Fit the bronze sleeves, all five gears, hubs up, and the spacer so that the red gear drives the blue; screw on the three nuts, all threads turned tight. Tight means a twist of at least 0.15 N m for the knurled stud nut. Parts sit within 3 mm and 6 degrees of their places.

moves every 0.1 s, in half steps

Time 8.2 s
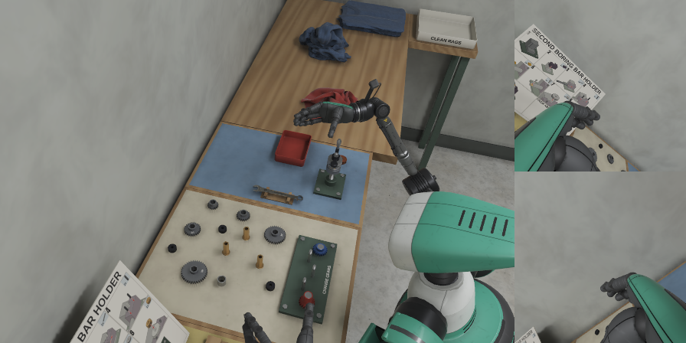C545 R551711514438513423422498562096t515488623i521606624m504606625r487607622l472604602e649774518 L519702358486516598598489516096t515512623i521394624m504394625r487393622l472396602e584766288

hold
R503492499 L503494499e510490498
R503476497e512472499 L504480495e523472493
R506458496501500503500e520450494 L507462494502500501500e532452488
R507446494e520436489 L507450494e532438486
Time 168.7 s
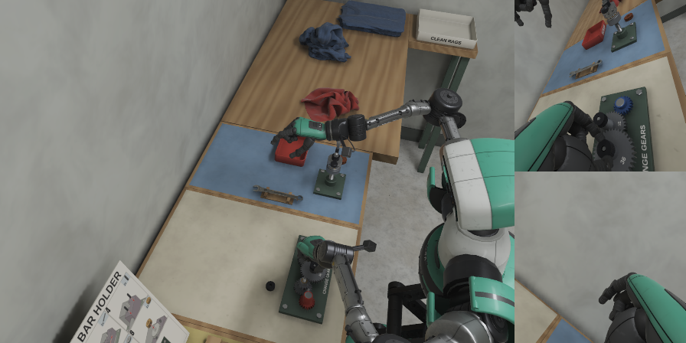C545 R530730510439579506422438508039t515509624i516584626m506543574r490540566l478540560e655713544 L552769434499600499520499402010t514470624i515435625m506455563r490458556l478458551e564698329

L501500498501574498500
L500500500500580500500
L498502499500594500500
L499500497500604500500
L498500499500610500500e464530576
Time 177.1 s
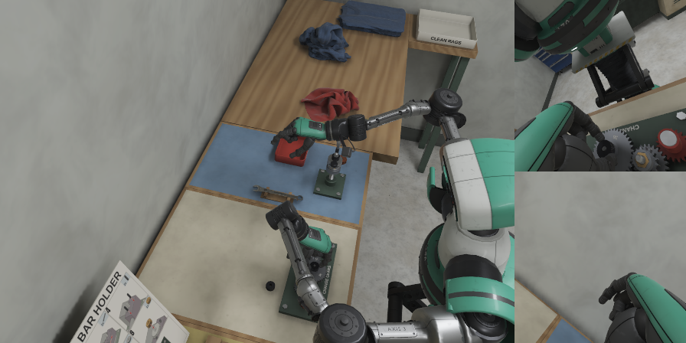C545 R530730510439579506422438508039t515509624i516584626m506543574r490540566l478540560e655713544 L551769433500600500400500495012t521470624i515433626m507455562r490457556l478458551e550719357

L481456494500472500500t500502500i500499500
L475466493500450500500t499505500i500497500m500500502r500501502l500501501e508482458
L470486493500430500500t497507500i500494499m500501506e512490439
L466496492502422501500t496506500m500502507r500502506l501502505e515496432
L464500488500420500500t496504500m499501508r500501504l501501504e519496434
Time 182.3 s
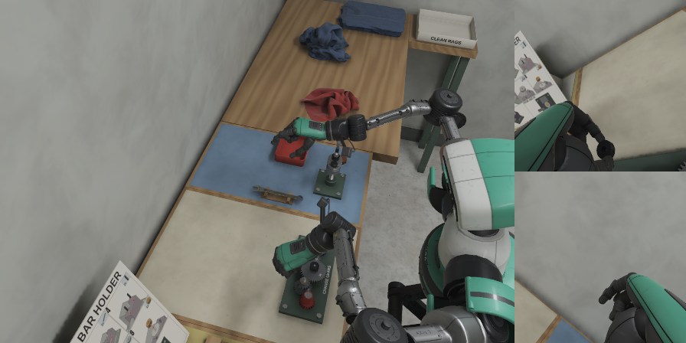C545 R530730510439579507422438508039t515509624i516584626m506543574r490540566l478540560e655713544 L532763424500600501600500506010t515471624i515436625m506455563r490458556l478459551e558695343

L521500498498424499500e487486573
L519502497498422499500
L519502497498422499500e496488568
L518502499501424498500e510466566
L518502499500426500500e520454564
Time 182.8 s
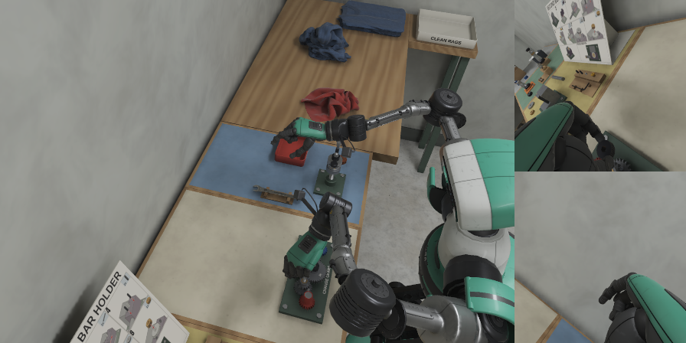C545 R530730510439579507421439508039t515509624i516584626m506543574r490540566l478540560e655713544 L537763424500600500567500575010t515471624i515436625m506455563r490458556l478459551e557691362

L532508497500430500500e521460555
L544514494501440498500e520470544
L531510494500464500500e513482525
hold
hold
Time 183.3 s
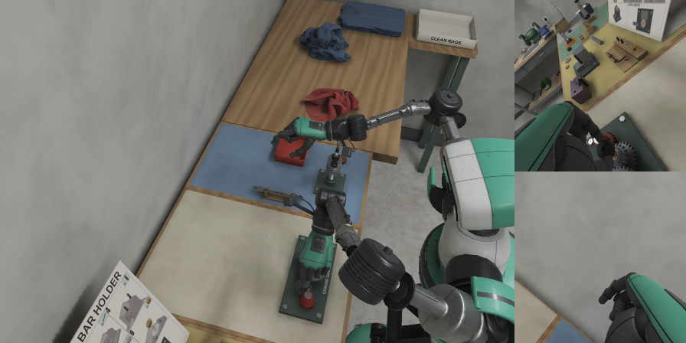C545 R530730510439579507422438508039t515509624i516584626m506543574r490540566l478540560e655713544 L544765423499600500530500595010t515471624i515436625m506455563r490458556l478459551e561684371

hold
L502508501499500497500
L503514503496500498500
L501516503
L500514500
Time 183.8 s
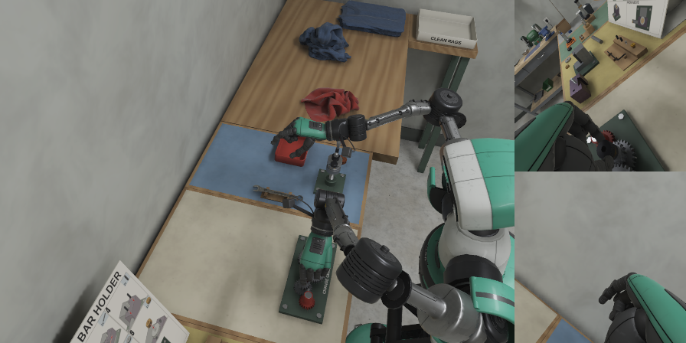C545 R530730510439579507422438508039t515509624i516584626m506543574r490540566l478540560e655713544 L544768423500600498530502595010t515471624i515436625m506455563r490458556l478459551e560685373

L501510498
hold
hold
hold
L500502500500546500500t501484495i503515495r499499500l500499500
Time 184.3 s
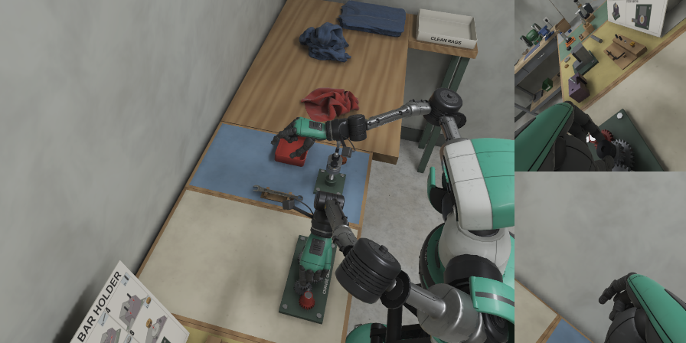C545 R530730510439579506422438508039t515509624i516584626m506543574r490540566l478540560e655713544 L544769423500600498533501594010t515471624i515436625m506455563r490458556l478459551e560686373

L500502500500592500500e511476461
L501502498500612500500
L501502498500614500500
L500502500500614500500e513492412
L502502501500614500500
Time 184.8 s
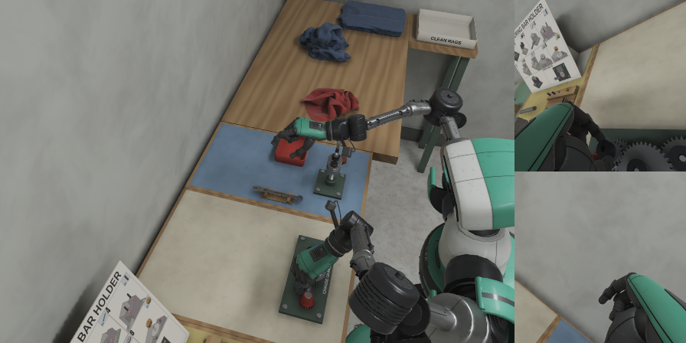C545 R530730510439579506422438508039t515509624i516584626m506543574r490540566l478540560e655713544 L544769423499600499598501521010t515470624i516436625m506455563r490457556l478458551e563681356

L502502501500614500500e520514386
L502504501500614500500e519542379
L502502501502608501500
L503502499502602501500
L502502501502592501500
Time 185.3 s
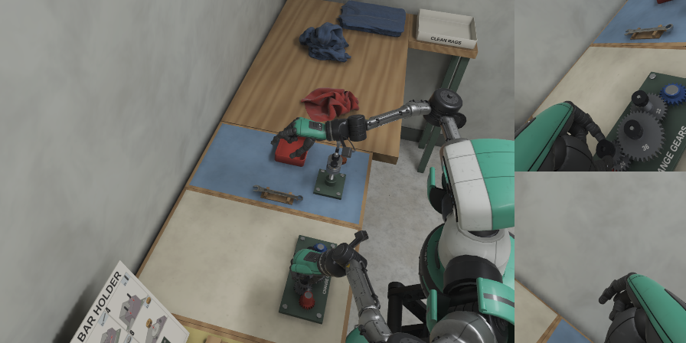C545 R530730510439579506422438508039t515509624i516584626m506543574r490540566l478540560e655713544 L544769423499600500572501431010t515470624i516435625m506455563r490457556l478458551e568690328

L502502501502580501500
L502502501502574501500e505536469
L501502503502572501500e493554477
L499502502502572501500e485572480
L500502500500572500500e478574495
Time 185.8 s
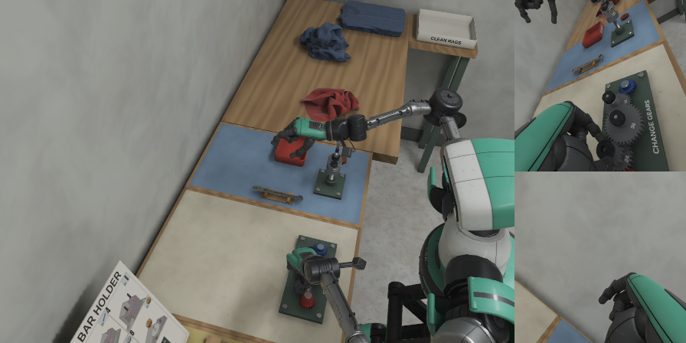C545 R530730510439579507422438508039t515509624i516584626m506543574r490540566l478540560e655713544 L544769423499600501519501402010t515471624i516436625m506455563r490457556l478458551e569702320

L500502500500580500500e473576512
L500502500501596498500
L500502500501608498500
L502504501501614498500
L502502501500614500500
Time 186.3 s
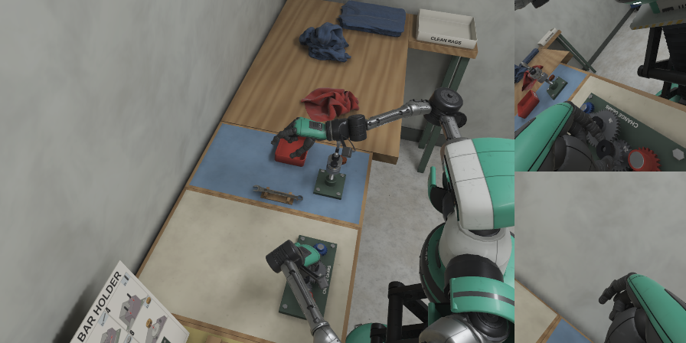C545 R530730510439579507422438508039t515509624i516584626m506543574r490540566l478540560e655712544 L544769423500600501428501431010t515470624i516436625m506455563r490457556l478458551e559716330

L503502499500614500500e458510595
L503502499500614500500e464500600
L501502498498614499500t503484496e475488601
L501502498498594499500
L503502499498550499500
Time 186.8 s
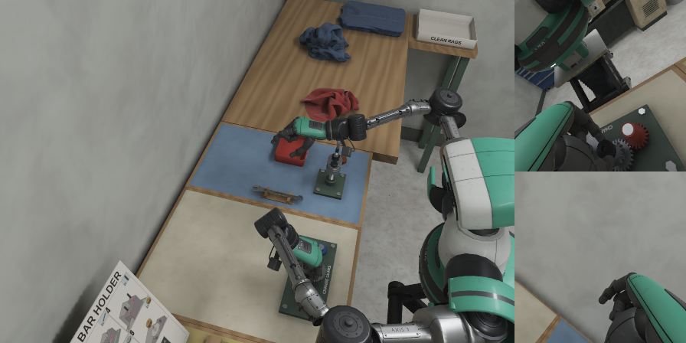C545 R530730510439579506422438508039t515509624i516584626m506543574r490540566l478540560e655713544 L544769423502600501401501516010t517471624i516436625m506455563r490457556l478458551e551715354

L501502498
hold
hold
L501500498499496502500t500491498i501508498
L499498497498486504500t500499500i500501500
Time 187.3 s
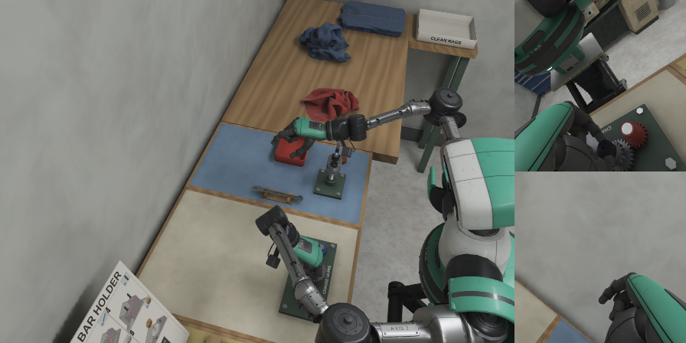C545 R530730510439579506422438508039t515509624i516584626m506543574r490540566l478540560e655713544 L544769423501600500401501516011t517471624i516436625m506455563r490457556l478458551e551716355

L497498497498452504500t500501500i500499500e505494463
L499500497499416502500t500502500i500499500
L499500497502396501500t501502500i500499500e521498413
L498498499503390499500
L500498500503388499500e540490406
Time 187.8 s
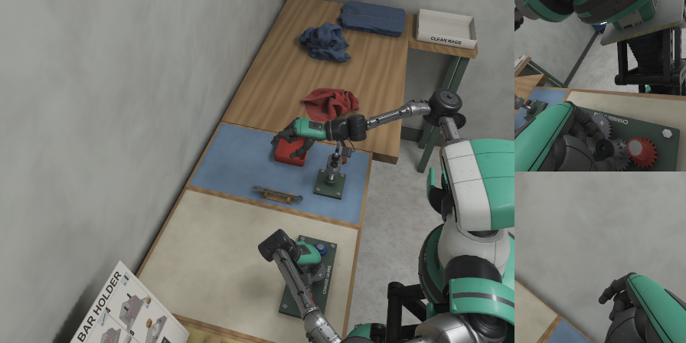C545 R530730510439579506422438508039t515509624i516584626m506543574r490540566l478540560e655713544 L544769423500600499421499438015t517473624i516432625m506455563r490457556l478458551e555715338

L500496500502386501500
L500496500502386501500i500501499
L502498501503390499500e546468437
L502496501504402500500
L502496501504416502500i501501500e530464472
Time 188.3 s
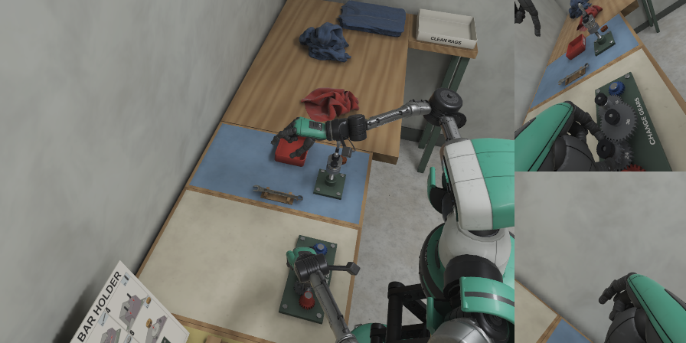C545 R530730510439579506422438508039t515509624i516584626m506543574r490540566l478540560e655713544 L544769423500600500507500400015t517474624i516433624m506455563r490457556l478458551e566708320

L503498499502422501500
L504500500500422500500e507480499
L504502500499420497500e491506509
L500500500500416500500
L497498501500408500500i499501500
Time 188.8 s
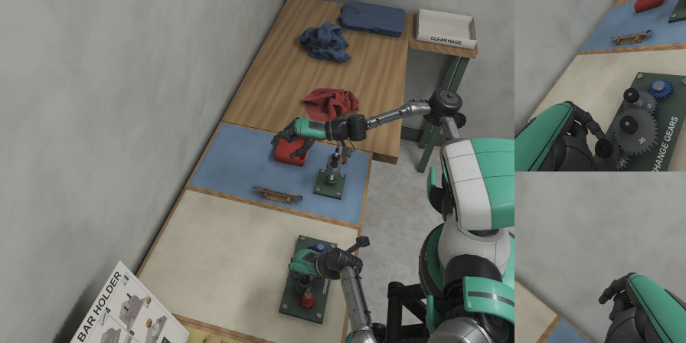C545 R530730510439579507422438508039t515509624i516584626m506543574r490540566l478540560e655713544 L545769423500600499567499426015t517474624i517432625m506455563r490457556l478458551e567705321

L499498502500400500500
L502498501500394500500i499502500
L501500503499388502500e454476609
L501500503498386499500
L500500500498388499500i500502499e472488612
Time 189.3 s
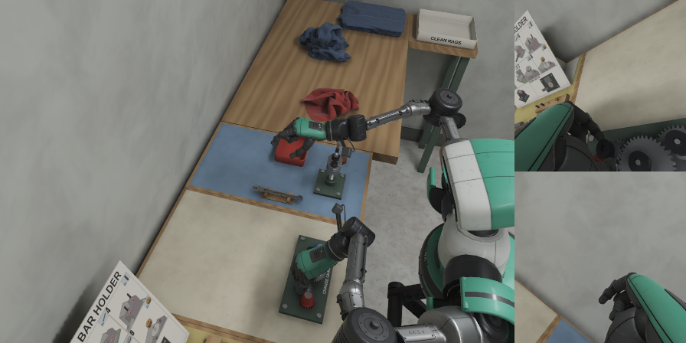C545 R530730510439579507422439508039t515509624i516584626m506543574r490540566l478540560e655713544 L544769423500600501597500526015t517474624i515432625m506455563r490457556l478458551e556700344

L502500501498388499500e490468607
L503500499498388499500i501501499e512438606
L503500499499386497500e527430597
L499494502500396500500e528446576
L499496502500438500500i500500501
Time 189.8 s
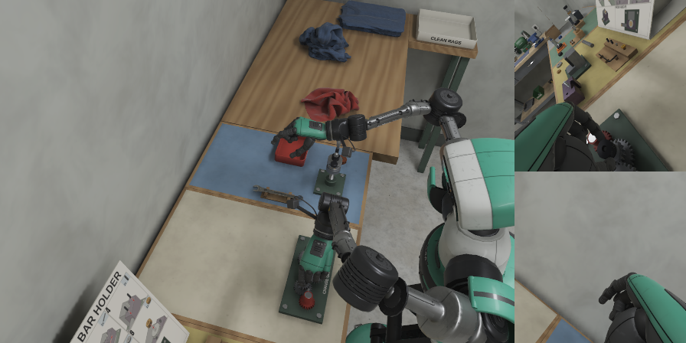C545 R530730510439579507422438508039t515509624i516584626m506543574r490540566l478540560e655713544 L545769423499600500533500594015t517474624i516433624m506455563r490457556l478458551e559688370

hold
L498500499501498498500
hold
hold
Lt498497500i499502500m500501511r500503510l501503509
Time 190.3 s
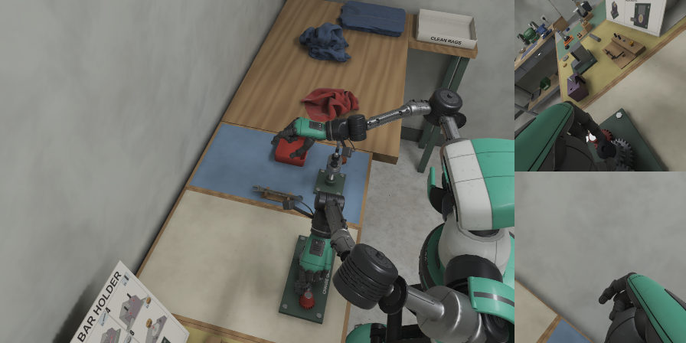C545 R530730510439579507422438508039t515509624i516584626m506543574r490540566l478540560e655713544 L544769423500600500530500595015t517474624i516433625m506455563r490457556l478458551e559688371

Lt498495500i499499500
hold
Lt500499500i500501500
Lt500493498i501508499m500500499r500499499l500500499
Lt501487496i502514497m500500497r500500497l501500497
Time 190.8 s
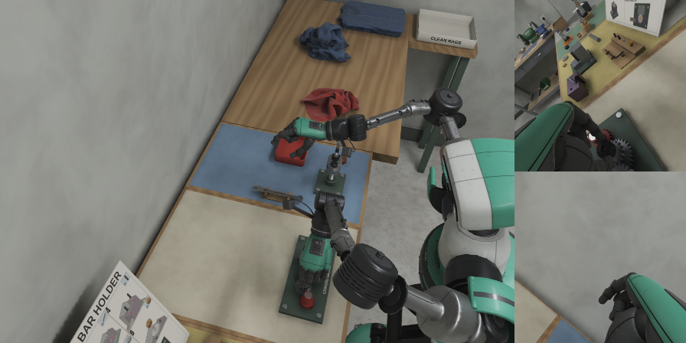C545 R530730510439579506422438508039t515509624i516584626m506543574r490540566l478540560e655713544 L544769423500600500530500595011t516471625i515433625m507457573r490460566l479461560e559688371

L501500498500510500500t501486496i502514496e504492500
L501500498500550500500t501485496i502515496m500500497r500500497l501499497e509482484
L501500498500590500500m500500497r500500497
L503500499500608500500t501484495m500500497l500500498
L503500499500612500500t501482494i502516495m500500497r500499497l500500498e512486424
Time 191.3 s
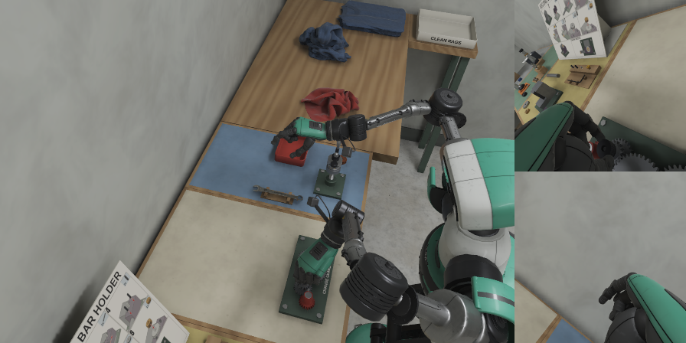C545 R530730510439579506422438508039t515509624i516584626m506543574r490540566l478540560e655713544 L545769423501600500583500556009t516469624i516434625m507456568r490460561l479460555e560684363

L501500498500612500500m500500497l500500498
L501500498500612500500t500484495m500500497r500499497l500499498e519504394
L501500498502612501500m500500497l500499498
L503500499502612501500
L501500498502608501500m500499498r500499498l500499498e524558386
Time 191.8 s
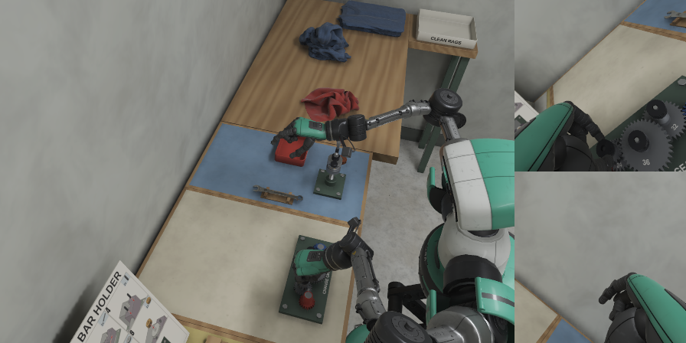C545 R530730510439579506422438508039t515509624i516584626m506543574r490540566l478540560e655713544 L545769423500600499590500457009t515469624i515434625m507456564r490459557l478459552e565687336

L501500498500602500500
L500500500501592498500
L500500500503580499500
L498500499503574499500
L497500501502574501500e491552485
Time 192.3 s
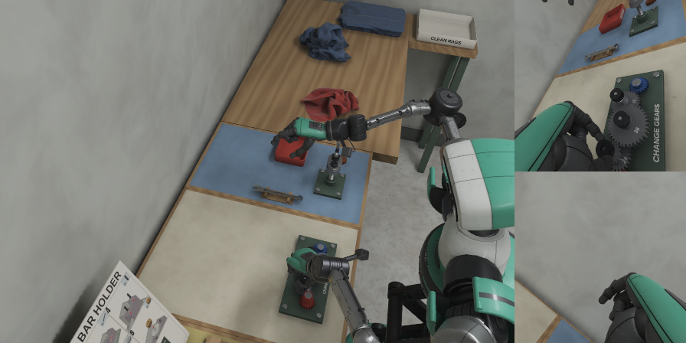C545 R530730510439579506422438508039t515509624i516584626m506543574r490540566l478540560e655713544 L545769423500600499533499406009t515469624i515434625m507455563r490458556l478458551e570698321

L497500501502576501500e482576487
Re500498500 L498500499500580500500e474576504
L498500499500592500500
L497500501500606500500
L497500501500612500500
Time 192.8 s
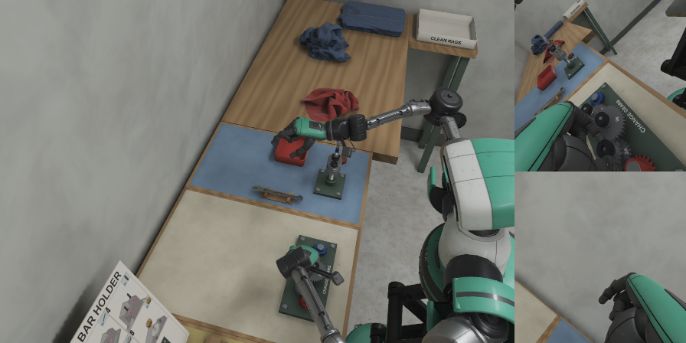C545 R530730510439579507422438508039t515509624i516584626m506543574r490540566l478540560e655713544 L544769423500600500450500413010t515470624i515435625m507455563r490458556l478458551e562714325

L497500501500614500500
L499500502499614502500e457510592
L500500500499612502500
L500500500497612501500e473488600
L500498500497606501500
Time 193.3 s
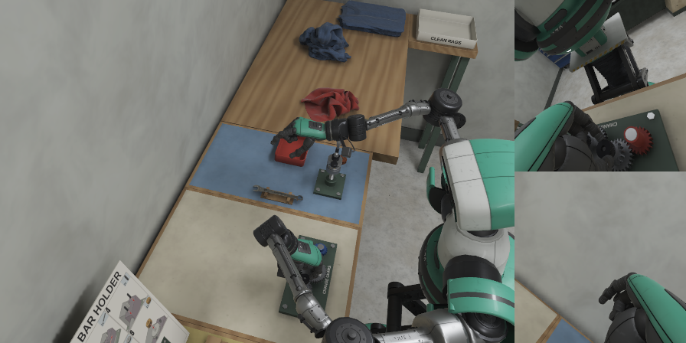C545 R530730510439579507422438508039t515509624i516584626m506543574r490540566l478540560e655713544 L544769423501600501400501499010t516470624i515435625m507455563r490458556l478458551e552716348

L500498500497566503500
L500500500497524503500e498490525
hold
hold
L500498500499496502500t500487496i502513496r500499500
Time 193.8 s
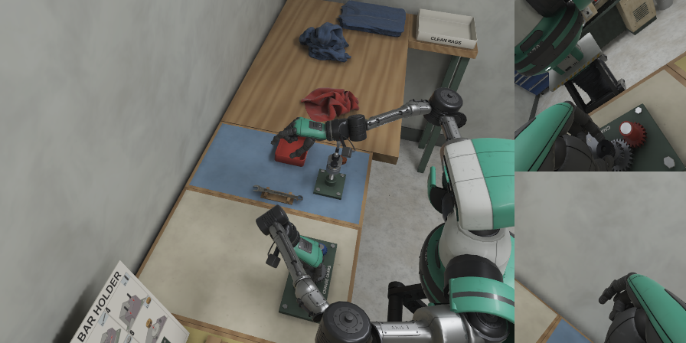C545 R530730510439579507422438508039t515509624i516584626m506543574r490540566l478540560e655713544 L544769423500600500402500518010t516470624i515435625m507455563r490458556l478458551e551715356

L500498500500486500500t500496499i500504499
L500500500500452500500t500501500i500499500r500501500
L500500500500418500500t500501500i500499500r500501500e512502433
L501500498502398501500t500502500i500498500
L499498497502390501500t501502500i500498500e532492403
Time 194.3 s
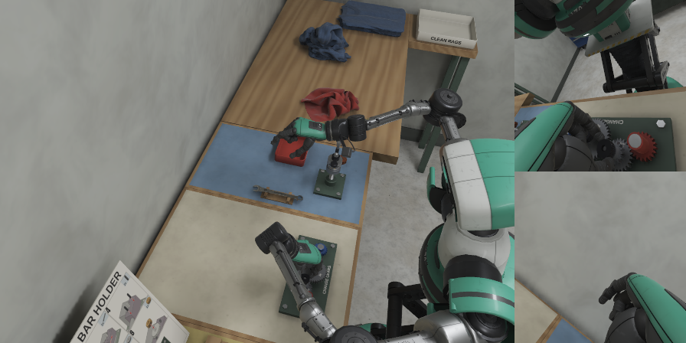C545 R530730510439579506422439508039t515509624i516584626m506543574r490540566l478540560e655713544 L544769423500600500410500456014t515472624i515432625m507455563r490459556l478458551e553715343

L499498497500388500500t501502500i500497500
L502500496500388500500t500502500i500499500m500500501
L503502497502388501500t500502500m500500502r500500501l500501501e549482419
Re500504500 L503500499502390501500m500501506r500501504e548466436
L502498501504402500500m500502507r499499505l501502505
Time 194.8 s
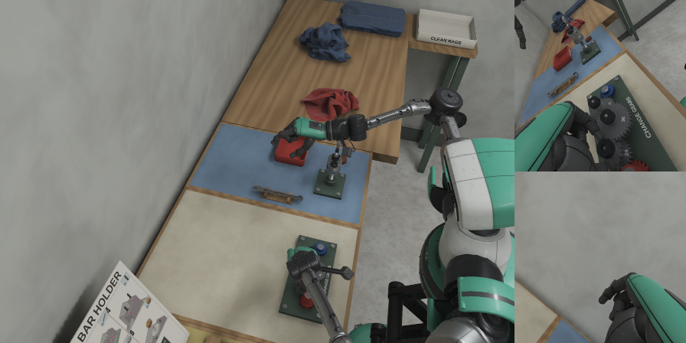C545 R530730510439579506422438508039t515509624i516584626m506543574r490540566l478540560e655712544 L544769423500600499482499402017t515475624i515431625m507456565r490459557l478459552e565710322

L504498502503416499500m500501507r500501506l501501504e528466477
L504496502500422500500m499500505l501502504
L504500500500422500500r500502503l500500504e507482499
L502500501500420500500r500500502l500500504e493496510
L500500500500416500500m500499502r500500502l500500502
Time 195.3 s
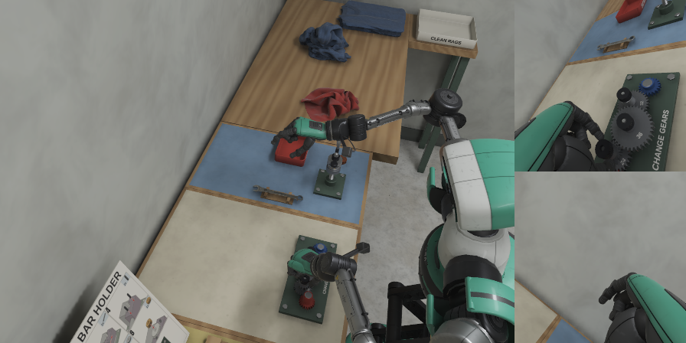C545 R530730510439579507422438508039t515509624i516584626m506543574r490540566l478540560e655713544 L545769423501600499561499421016t515475624i515431625m506457573r490460564l478461559e568704319

L500500500500408500500l501500501
L499500502500400500500r500500501
L501500503500392500500e457464597
L499500502498388499500
L499498502497388501500e463478617
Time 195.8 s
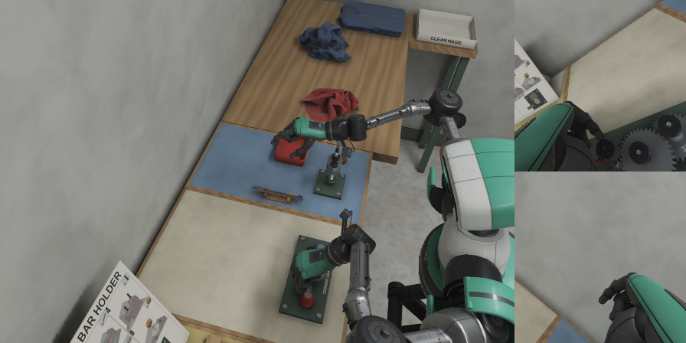C545 R530730510439579507422438508039t515509624i516584626m506543574r490540566l478540560e655713544 L545769423500600501600499505017t515475624i515430626m506456574r490460566l479461559e559698339

L500500500498388499500
L500500500496386498500e482492604
L502500501496386498500e502464599
L502500501496388498500e520444597
L500496500498398499500e527448578
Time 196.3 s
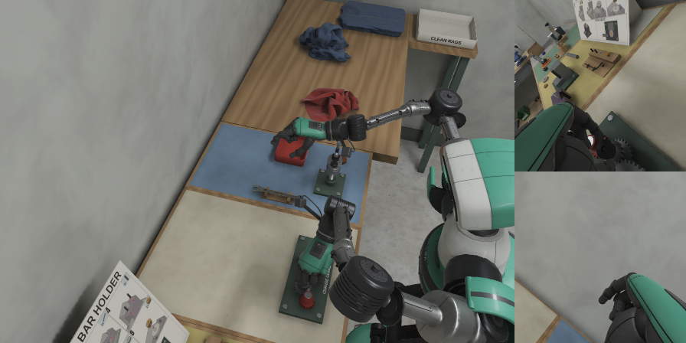C545 R530730510439579507422438508039t515509624i516584626m506543574r490540566l478540560e655713544 L544769423500600500547500588017t515475624i515430626m506456574r490460566l479461559e557691366

L500496500500438500500
L500498500500478500500
hold
hold
Lt500497500i500504500
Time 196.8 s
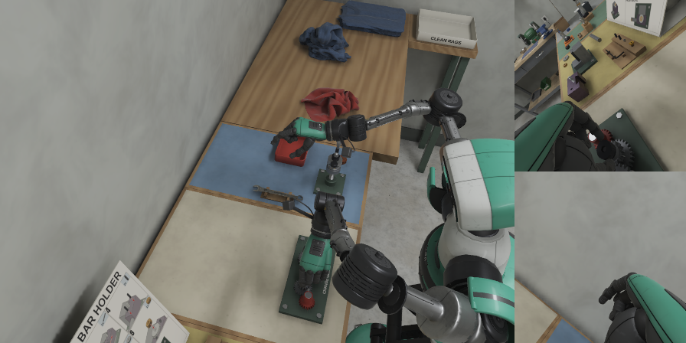C545 R530730510439579507422438508039t515509624i516584626m506543574r490540566l478540560e655713544 L544769423500600500530500595017t515475624i515430626m506456574r490460566l479461559e559688371

Lt500495500i500505500
Li500506500
Lt500496500i500501500
Lt500497499i501505499
Lt500490497i501511497m500500497r500499498l500500498
Lt501484495i502518494r500500497
Lt501484495m500500497r500500497l501500497
L500498500500510500500t502483495i503518494m500500497r500500497
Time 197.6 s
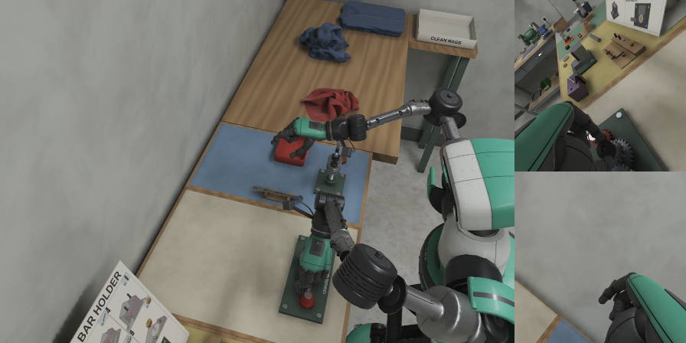C545 R530730510439579507422438508039t515509624i516584626m506543574r490540566l478540560e655713544 L544769423500600500531500595010t515471624i515435625m506456571r490460563l479461557e559688371

L500498500500550500500t502488497i502512497m500500497r500500497l501499498e507484479
L501500498500590500500t501493498i501508498m500500497r500500497l500500498
L503500499500608500500m500500497r500500497l500500498e511478437
L501500498500612500500t500491498i502510498m500500497l500500498
L500500500500612500500t499489497i502512497m500500497r500499498l500499498e515492408
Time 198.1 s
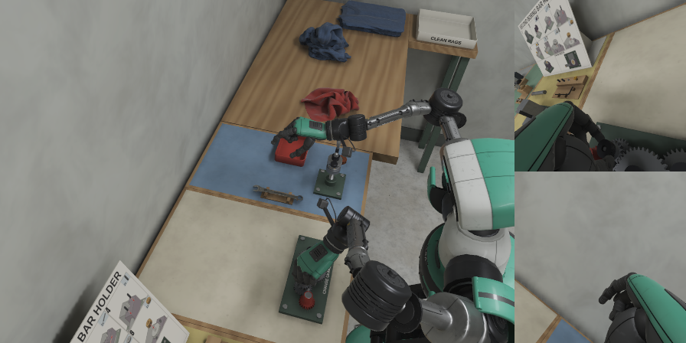C545 R530730510439579506422438508039t515509624i516584626m506543574r490540566l478540560e655713544 L544769423500600500588500547010t517471624i515435625m506456567r491460559l479460554e561684359

L502500501500612500500t499487497i502514496m500500497l500499498
L502500501500612500500t499486496i502516495m500500497r499499498e522518387
L503500499500610500500t500485495i503518494m500499498r499499499l500499499
L503500499502604501500t501484495l500499499e530534397
L501500498501600498500r500499499
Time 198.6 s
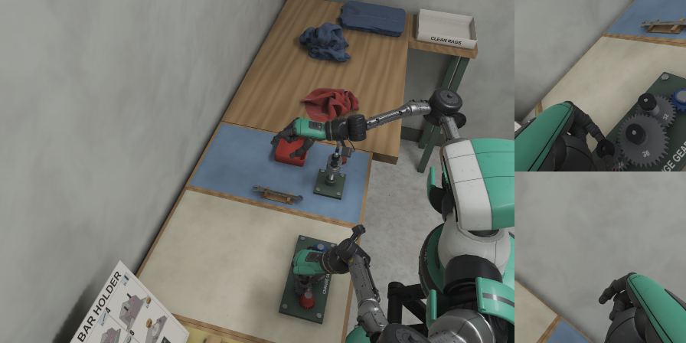C545 R530730510439579506422438508039t515509624i516584626m506543574r490540566l478540560e655713544 L544769423500600499581500442010t516469624i515434626m506455563r490458557l478459551e567689331

L501500498501590498500r500499499
L500500500501578498500
L500500500500572500500e502532475
L500500500502572501500e492556479
L499498502502572501500e482578481
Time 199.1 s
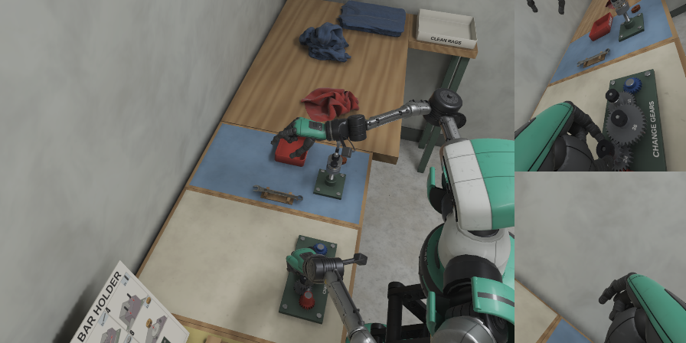C545 R530730510439579506422438508039t515509624i516584626m506543574r490540566l478540560e655713544 L544769423500600500522500402010t516470624i515435625m506455563r490458556l478458551e569699320

L498498499500574500500e475578498
L498500499500586500500e470568519
Re502502501 L500500500500602500500
L500500500500610500500
L500500500500614500500
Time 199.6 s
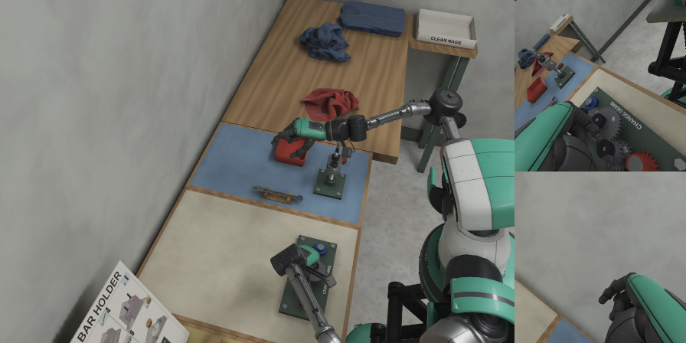C545 R530730510439579507422438508039t515509624i516584626m506543574r490540566l478540560e655713544 L544769423500600500438500421010t516470624i515435625m506455563r490458556l478458551e560715328

L500498500499614502500e456510590
L500500500499612502500
L500500500497612501500t499484495r500499500e471492599
L500498500497610501500e479484596
L500498500498578499500
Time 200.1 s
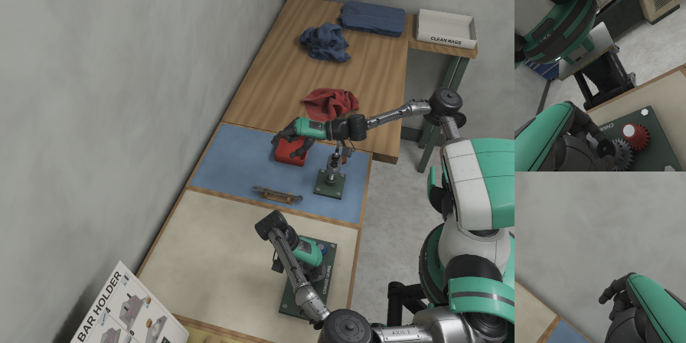C545 R530730510439579507422438508039t515509624i516584626m506543574r490540566l478540560e655713544 L544769423500600500401500511010t516470624i515435625m506455563r490457556l478458551e551716352

L501500498498534499500
L499498497499508502500
hold
Lt500486496i503517495
L500498500500496500500t500494498i501508498
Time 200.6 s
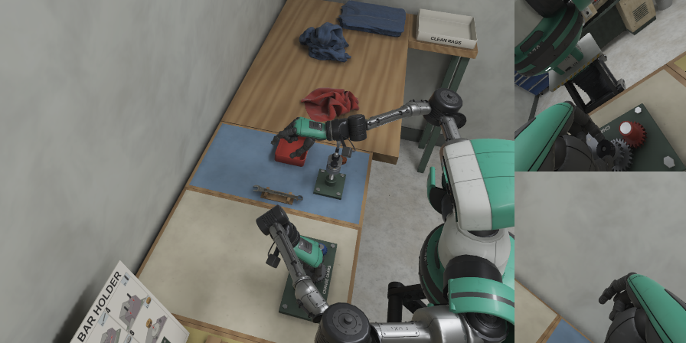C545 R530730510439579507422438508039t515509624i516584626m506543574r490540566l478540560e655713544 L544769423500600500402500518010t515470624i515435625m506455563r490457556l478458551e550716356

L500498500500492500500t501500500i500499500
L500498500500464500500t500501500i500499500e506494472
L498498499500426500500t500501500i500499500
L499498497502402501500t500502500i500499500e520498417
L502500496502392501500t500503500i500498500
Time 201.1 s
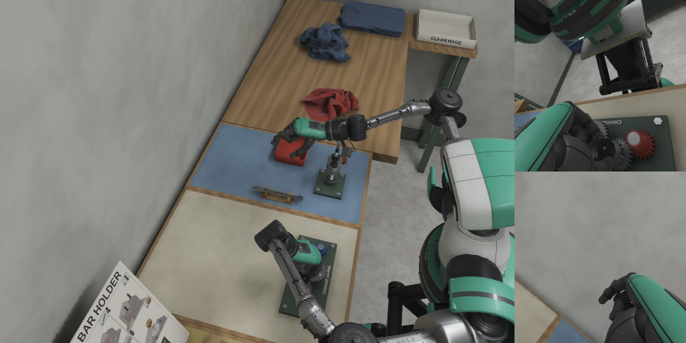C545 R530730510439579506422438508039t515509624i516584626m506543574r490540566l478540560e655713544 L544769423499600500408499462014t515472624i515432626m506455563r490457556l478458551e553715345

L501500498502388501500e537494403
L500500500503386499500
L503498499503388499500t500501500m500501504r500502503l500501501e548484416
L503498499502388501500t500501500m500501506r500503504l501502505e548470432
L504498500502398501500m500500506r500502506l500501504e543458453
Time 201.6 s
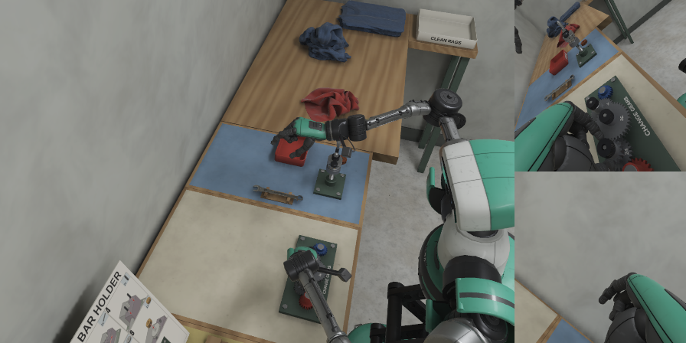C545 R530730510439579506422439508039t515509624i516584626m506543574r490540566l478540560e655713544 L544770423500600499487499401017t515475624i515430626m506456567r490460560l479460554e564711323

L504498502503412499500m500499504l500501503
L504498502503418499500m500499503l500500502
L504504500501420498500m500500502r500500502e509484495
L503500499500420500500m500500502r500500502l501500502e498494505
L502498501500418500500m500500502r500500502
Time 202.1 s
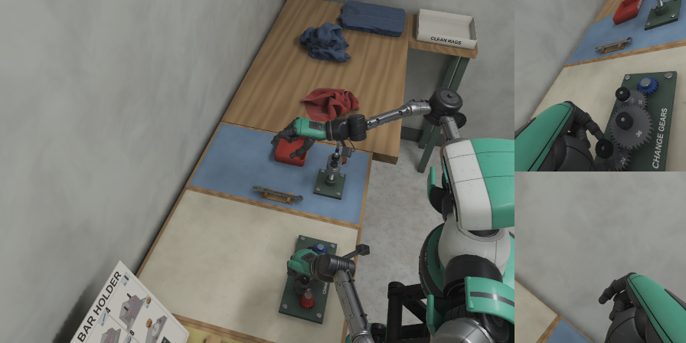C545 R530730510439579507422438508039t515509624i516584626m506543574r490540566l478540560e655713544 L545769423500600500559500419017t515475624i515430626m507456572r490460564l479460557e568705319

L501498503500410500500r500500502l500500502
L499500502498402499500m500500502
L499500502497394501500r500500501e456466594
L499500502499388502500m500501501
L499500502499386502500e461478616
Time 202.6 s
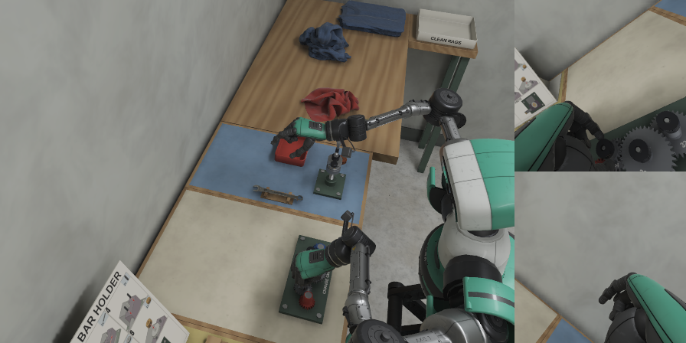C545 R530730510439579507422439508039t515509624i516584626m506543574r490540566l478540560e655713544 L545769423500600501600500490017t515475624i515430626m507456574r490460566l478460559e559699338

L500498500498388499500e472484612
L502498501496388498500e480492605
L502500501496386498500e497474601
L502500501499386497500e518446598
L500498500498392499500e526446584
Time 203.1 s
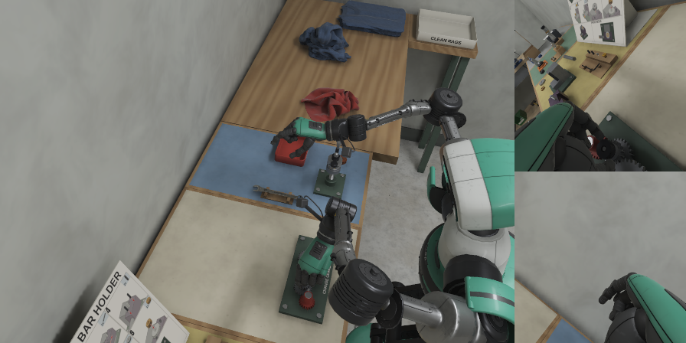C545 R530730510439579507422438508039t515509624i516584626m506543574r490540566l478540560e655713544 L544769423500600501550500587017t515475624i515430626m507456574r490460566l478460559e556691365

L500496500498430499500
L500498500500472500500e505494518
hold
hold
hold
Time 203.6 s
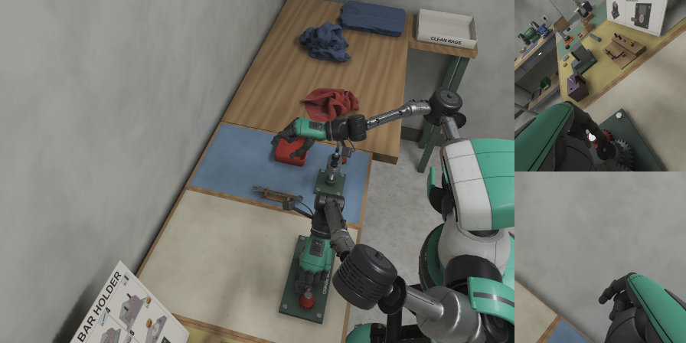C545 R530730510439579507422438508039t515509624i516584626m506543574r490540566l478540560e655713544 L544769423499600500530500595017t515475624i515430626m507456574r490460566l478460559e559688371

hold
Lt500496500i500507499
hold
Lt500496500i500506500
Lt500499500i500499500
Lt500495499i501506499
